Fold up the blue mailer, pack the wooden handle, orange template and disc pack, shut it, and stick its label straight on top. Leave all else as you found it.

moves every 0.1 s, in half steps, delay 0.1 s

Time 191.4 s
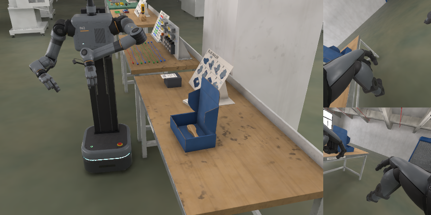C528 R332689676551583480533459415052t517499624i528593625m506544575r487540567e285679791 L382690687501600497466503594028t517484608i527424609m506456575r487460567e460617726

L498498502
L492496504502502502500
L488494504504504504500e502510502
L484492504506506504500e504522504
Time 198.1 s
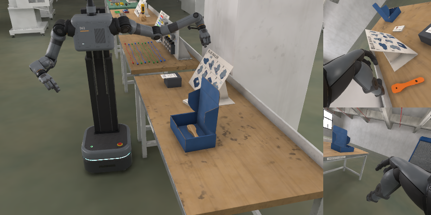C528 R332689676552583480533459415052t517499624i528593625m506544575r487540567e285679791 L585663818518598497476507597028t517484608i527424609m506456575r487460567e489637835

hold
L500496502500500500500
L500498502500500500500
hold
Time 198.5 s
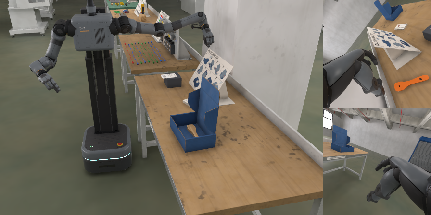C528 R332689676551583480533459415052t517499624i528593625m506544575r487540567e285679791 L589662818517598498475507597028t517484608i527424609m506456575r487460567e493631832

hold
hold
hold
R498504500 L498504500
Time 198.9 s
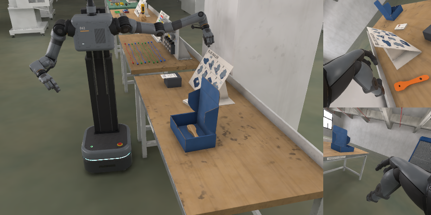C528 R332689676551583480533459415052t517499624i528593625m506544575r487540567e285679791 L589662818518598498475507597028t517484608i527424609m506456575r487460567e493631832

R500514500e500514500 L498514500e500512502
R500526500e500528500 L500526500e500526500
R500536500e500538500 L500536500e500536500
R500544500e500540502 L500544500e500542500
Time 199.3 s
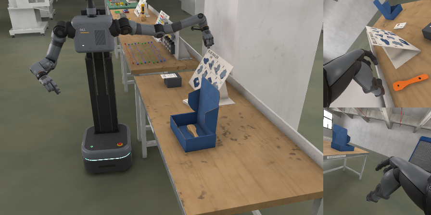C528 R332693676551583480533459415052t517499624i528593625m506544575r487540567e285682791 L589666818517598498475507597028t517484608i527424609m506456575r487460567e493634832

R500552500e502542502 L500550500e500544500
R500546500e502542502 L500546500e500542498
R500542500e500540500 L500542500e500542500
R500540500e498540500 L500538500e500540500
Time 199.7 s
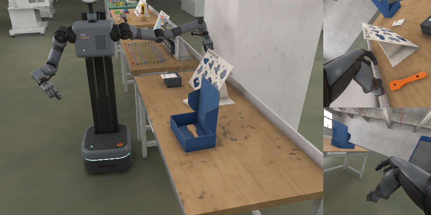C528 R332703676551583480533459415052t517499624i528593625m506544575r487540567e285691791 L589677818518598498475507597028t517484608i527424609m506456575r487460567e493644832

R500542500e500542500 L498540500e500542500
R498542500e500542500 L500540500e500540500
R498540500e500542500 L500542500e500540500
R500540500e500542500 L500540500e500540500
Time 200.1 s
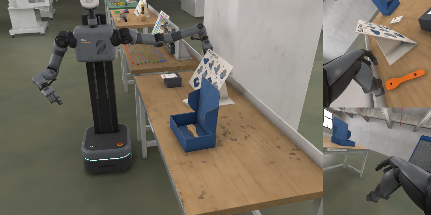C528 R332713676551583480533459415052t517499624i528593625m506544575r487540567e285700791 L589686818518598498475507597028t517484608i527424609m506456575r487460567e492653832

R500540500e500542500 L500540500e500542500
R500540500e500542500 L500540500e500542500
R500540500e500542500 L500542500e500542500
R500540500e500540500 L500540500e500540500
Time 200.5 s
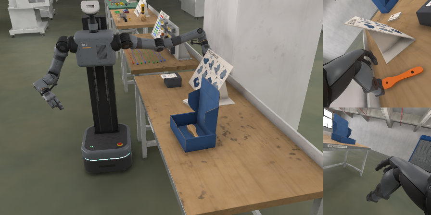C528 R332722676551583480533459415052t517499624i528593625m506544575r487540567e285709791 L589695818518598498475507597028t517484608i527424609m506456575r487460567e492662832

R500540500e500540500 L500538500e500540500
R500538500e500540500 L498536500e500540500
R500528500e498538498 L498528500e502534500
R500516500e498528498 L500518500e502522500
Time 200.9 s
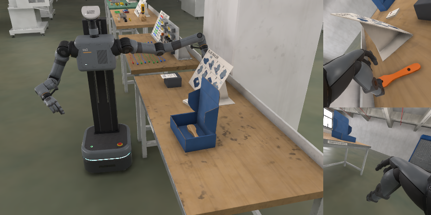C528 R332730676551583480533459415052t517499624i528593625m506544575r487540567e285718791 L589703818517598498475507597028t517484608i527424609m506456575r487460567e492671832

hold
hold
hold
R500502500
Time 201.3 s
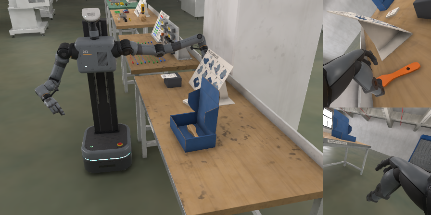C528 R332731676551583480533459415052t517499624i528593625m506544575r487540567e285722791 L589704818518598498475507597028t517484608i527424609m506456575r487460567e493673832

hold
L500514500
L500550498
L500576498
L502574498
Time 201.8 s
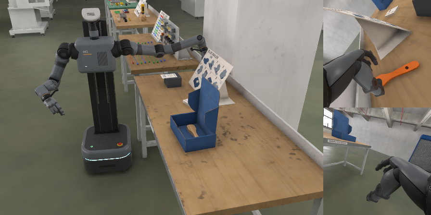C528 R332731676551583480533459415052t517499624i528593625m506544575r487540567e285721791 L589709818518598498475506597028t517484608i527424609m506456575r487460567e492675832

L500558500
L500540500
L500528502
L500514500
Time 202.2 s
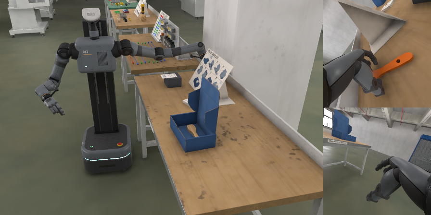C528 R332731676551583480533459415052t517499624i528593625m506544575r487540567e285722791 L589723818517598498475507597028t517484608i527424609m506456575r487460567e492680830

hold
hold
L500504500
L500508500
L500508500
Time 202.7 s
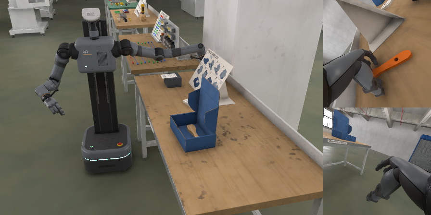C528 R332731676551583480533459415052t517499624i528593625m506544575r487540567e285722791 L589724818518598498475506597028t517484607i527424609m506456575r487460567e492680829

Lt501501501
hold
R500500500 L500508498
hold
Lt502501501
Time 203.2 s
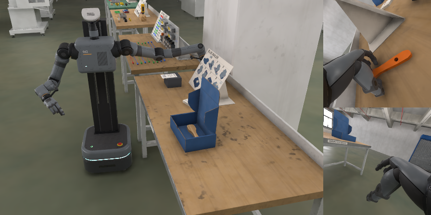C528 R332731676552583480533459415052t517499624i528593625m506544575r487540567e285721791 L589724818518598498475506597028t516484607i527424609m506456575r487460567e492680829

Lt502498501i500503500
Lt501495500i500505499
Li500505500
Lt501495500i500505500
Li500505500
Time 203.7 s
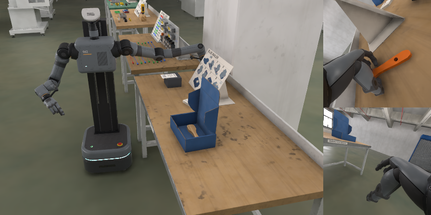C528 R332731676552583480533459415052t517499624i528593625m506544575r487540567e285721791 L589725818518598498475506597023t517481607i526428609m506456575r487460567e492680829

Li500505500
Lt500497501i499505500
Lt500496501i499505500
Lt500496501i499505500
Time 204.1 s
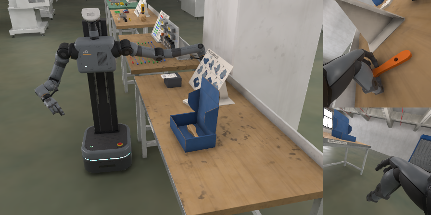C528 R332731676552583480533459415052t517499624i528593625m506544575r487540567e285721791 L589725818518598498475506597017t517479607i526434609m506456575r487460567e492680829

L502506502t501496501i500505500
Lt501496500i500505500
Lt501496500i500505500
Lt500499500i500502499
Lt501495498i500506496m500500498r500500498
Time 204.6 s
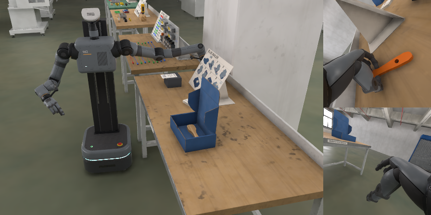C528 R332731676552583480533459415052t517499624i528593625m506544575r487540567e285721791 L589724818518598498475506597011t517475608i525439610m506456575r487460567e492680829

Lt501491497i499510494m500500497r500500497
Lt501489496i499512493
R502500500 Lm500500497r500500497
Lm500500497r500500497
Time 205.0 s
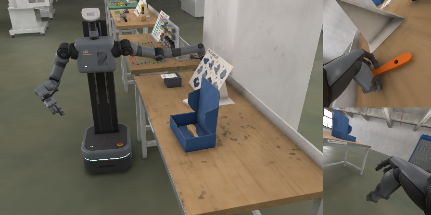C528 R332731676552583480533459415052t517499624i528593625m506544575r487540567e285721791 L589725818518598498475506597008t516473607i525439609m506456572r487460564e492680829

Lt502492497i499510495m500500497r500500497
Lt503491497i499511495m500500497r500500497
Lt503490497m500500497r500500497
Lm500500497
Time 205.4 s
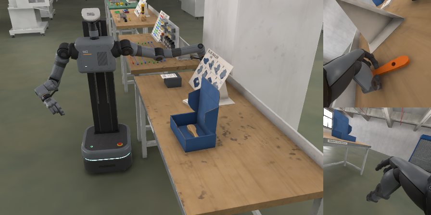C528 R332731676552583480533459415052t517499624i528593625m506544575r487540567e285721791 L589725818518598498475507597006t516471607i525441609m506456568r487460560e492680829

L502500500m500500497r500499498
L502492500
L500484500
L498478498t503494497i499508495m500499498r500499499
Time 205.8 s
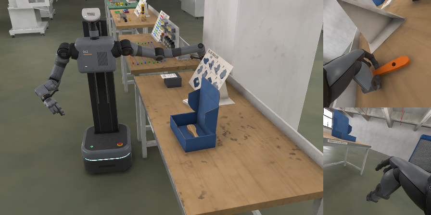C528 R332731676551583480533459415052t517499624i528593625m506544575r487540567e285722791 L590724818517598498475506597006t516471608i525441609m506456565r487459558e492680829

L498474500t503497498i500506497
L500470500r500499499
L500480500t502495497i499507496r500499499
Lt501494497i499509495
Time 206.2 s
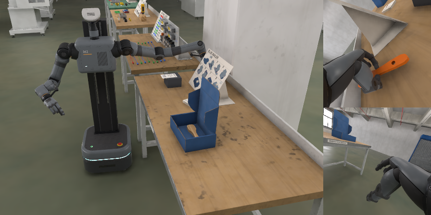C528 R332731676551583480533459415052t517499624i528593625m506544575r487540567e285721791 L589718818518598498475507597007t517471608i525441610m506455563r487458557e492679830

Lt501493496i499510494
Lt502492496i499511494
Lt503490495i499512493
R500494500 L500492500
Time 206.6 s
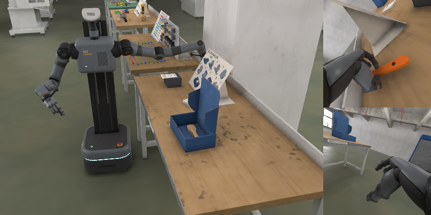C528 R332731676551583480533459415052t517499624i528593625m506544575r487540567e285721791 L589718818517598498475507597006t516471608i525441610m506455563r486457556e492679831

R500482500e500484500 L500482500e502478498
R500470500e500468500 L500470500e502464498
R500460500e500458500 L500458500e502456500
R500454500e498458498 L500452500e500456500
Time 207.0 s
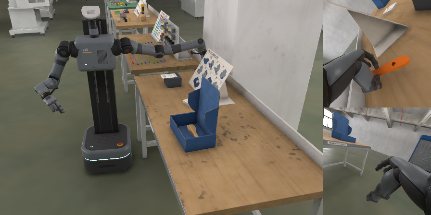C528 R332726676551583480533459415052t517499624i528593625m506544575r487540567e285718791 L589713818517598498475507597006t516471608i525441610m506455563r486457556e492675831

R498448500e498458498 L500448498e502454500
R498452500e498458498 L498450500e500456500
R500456500e500458500 L498454500e500456500
R500458500e500458500 L500460500e500456500
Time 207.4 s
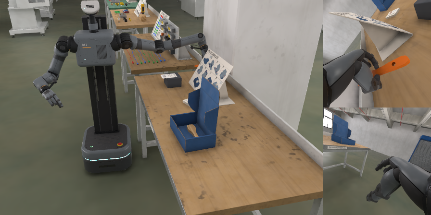C528 R332716676551583480533459415052t517499624i528593625m506544575r487540567e285709790 L589702818517598498475507597006t516471608i525441610m506455563r486457556e492665831

R500460500e500458500 L500460500e502456500
R500458500e500458500 L500456500e500456500
R500458500e500458500 L500456500e500458498
R500458500e500458500 L500456500e502458498
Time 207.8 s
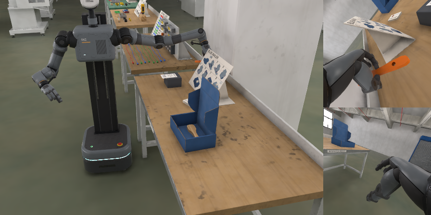C528 R332706676551583480533459415052t517499624i528593625m506544575r487540567e285699790 L590693818517598498475507597006t516471608i525441610m506455563r486457556e492656831

R500458500e500458500 L498458500e500456500
R500456500e500458500 L498456500e500456500
R500456500e500456500 L500456500e500456500
R500458500e500456500 L500456498e502454500
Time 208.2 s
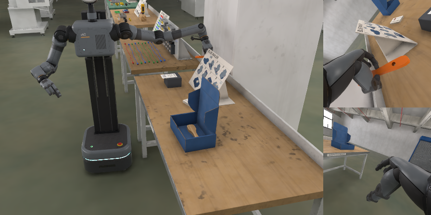C528 R332697676551583480533459415052t517499624i528593625m506544575r487540567e285690790 L589684818517598498475507597006t516471608i525441610m506455563r486457556e492646831

R498464500e500458502 L500460500e500456500
R498470500e502460502 L500468500e500460498
R500480500e502472502 L498480500e500474498
hold
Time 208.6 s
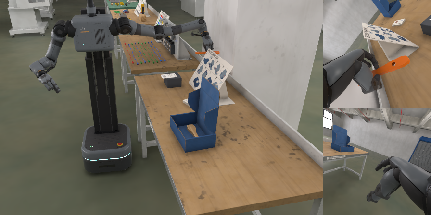C528 R332689676551583480533459415052t517499624i528593625m506544575r487540567e285681791 L590676818518598498475507597006t516471608i525441610m506455563r486457556e492637831

hold
hold
hold
hold
L476500489500496500500
